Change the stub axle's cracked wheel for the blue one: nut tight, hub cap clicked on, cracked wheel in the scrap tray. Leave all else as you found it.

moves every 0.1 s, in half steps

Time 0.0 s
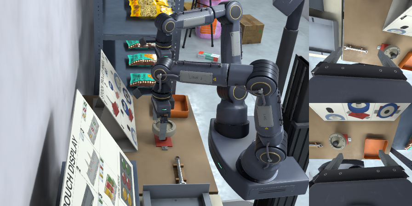C531 R520695627500600500482500598110e589634663 L516703541500600500482500598110e591636519

R502498499500500500486 L502498499500500500493
R505514481 L508506499500490500500
R509536453500500500471 L514520498500476500486
R514552432 L520528496500466500500
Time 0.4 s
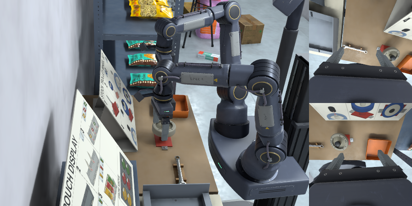C531 R520698623500600500483500598104e588634662 L517705541500600500474500597100e591636519

R515558425500500500463 L522530496500462500489
R515558425 L525532497501462502500
R514556428500500500478 L523532497501464502493
R513556426 L523530497500462500500
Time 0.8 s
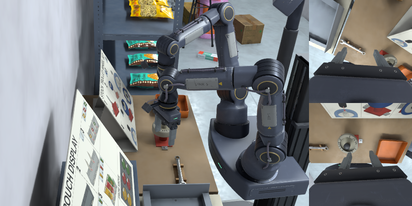C531 R522710608501600501483500598054e580634657 L521711540500600501450499586082e595635518

R512556428498500501492 L523530497500462500493
R511556437 L523530497500462500500
R511554448 L523530497500462500493
R507540469 L522530496500462500500
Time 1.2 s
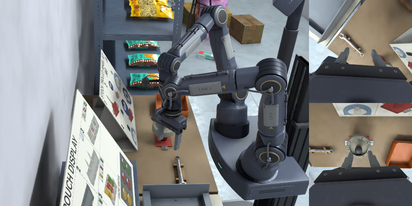C531 R524723594501600500483500598046e571635650 L526719539500600500426500567068e597634518

R504518488 L523532497500464500493
L525532497500464500500
L523530497500462500493
L523530497500462500500
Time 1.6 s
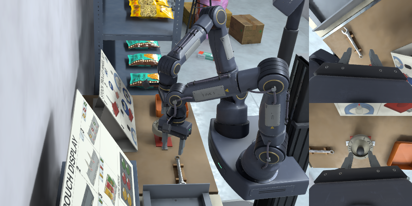C531 R524724593500600500483500598046e570635649 L530725538500600500411500545054e598634518

L523530497500462500493
L523530497500462500500
L523532497500462500493
L523532497500464500500
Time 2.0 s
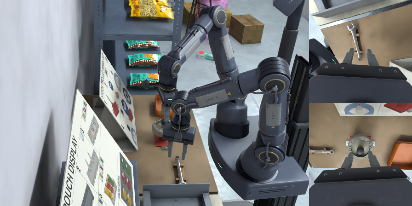C531 R524724593500600500483500598046e570635649 L534731538500600500403500523040e599633519

L523532497498464501494
L523536497498464501500
L521542498500468500500
L514532497500478500500
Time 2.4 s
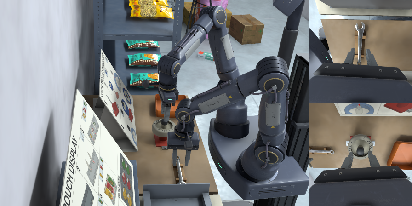C531 R524724593500600500483500598046e570635649 L538740537500600500400500496034e598633520

L506516500500488500500
L503502501
hold
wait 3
R504498500
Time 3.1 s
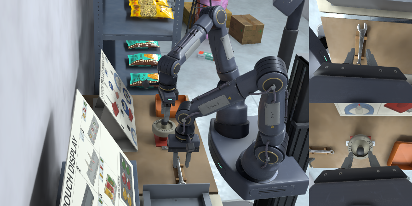C531 R524724593500600500483500598046e570635649 L539741537500600500400500493034e597634520

L503496501
hold
hold
L502500499
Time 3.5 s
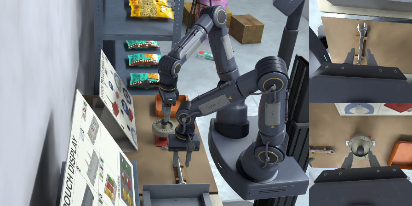C531 R525724593500600500483500598046e570635649 L539741537500600500400500493034e597633520

R500504500 L502508499
R500528500 L500536500
R498546501 L499560498
R500540500 L499550498
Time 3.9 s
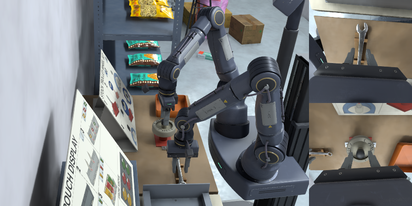C531 R524731593500600500483500598046e568636648 L538749536501600500400501493034e592635521

R502518499 L502522499
L503504501501500502500
hold
hold
R500500500500500500460 L503500501500500500466
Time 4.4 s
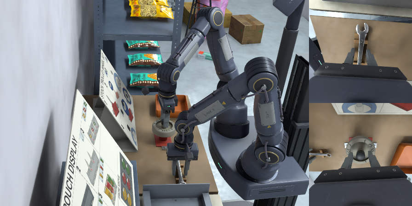C531 R524732593500600500483500598046e567636647 L538751536500600500400500493034e590635522

R501500502500500500460
R501498502500500500460
R503498501
R502498499501500502469
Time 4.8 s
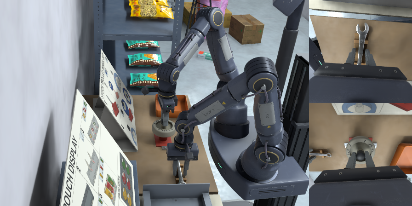C531 R524732593500600500483500598026e567637647 L538751537500600500400500493021e590635522

hold
hold
hold
R503496501
R503482501
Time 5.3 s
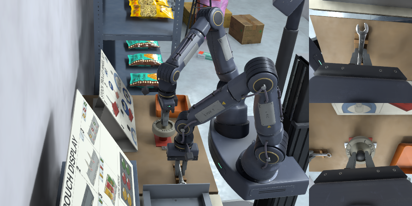C531 R524732593500600500483500599026e567636647 L538751537500600500400500493013e590635522

R503462501
R502440499
R502430499
R502450499
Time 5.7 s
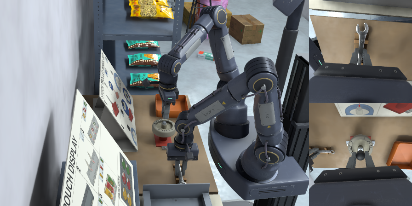C531 R524721593499600500483500598026e571635649 L538751537500600500400500493013e590635522

R503480501
L500498500
hold
R499504507 L502494499500504500500
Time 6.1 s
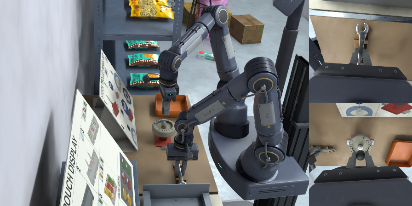C531 R524719593500600500483500598026e572635650 L538751537500600500400500493013e590635522

R487516538 L503476501500514500500
R476530570 L501460502500526500500
R470536587 L501458502500534500500
R471538589500500500500 L502464499500538500500
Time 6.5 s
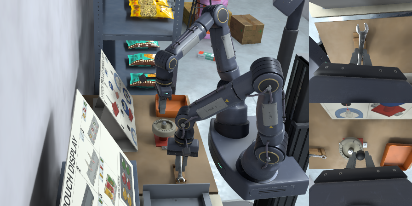C531 R521723602500600500483500598026e573635654 L538746537500600500400500505013e595634520

R470540585 L502468499500540500500
R472546580 L500470500500540500500
R477560567 L500470500500538500500
R485576549 L503470501500538500500
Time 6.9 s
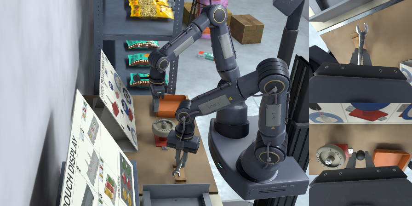C531 R515732619500600500483500598026e572636657 L538740537500600500406500533013e598634517

R491588527 L503470501500540500500
R499586509 L501472502500540500500
R503568501 L500474504500540500500
R502542499500500500520 L500476506500538500500
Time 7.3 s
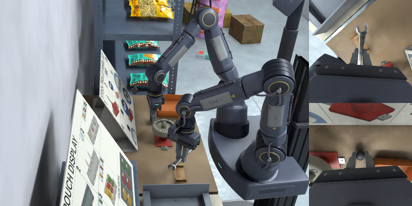C531 R513750624500600500483500598026e563640655 L538734537500600500418500558013e602634516

L502478510500538500500
R500504500 L500480511500538500500
L499484513500538500500
L499484513500538500500
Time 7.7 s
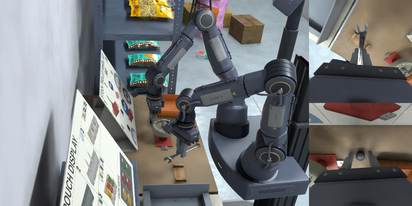C531 R513754624501600500483500598046e561641655 L538729539500600500440500580013e603633515

R503498501 L500486517500540500500
L499488518500540500500
L497490520500538500500
R502488499501500502495 L498492522500538500500
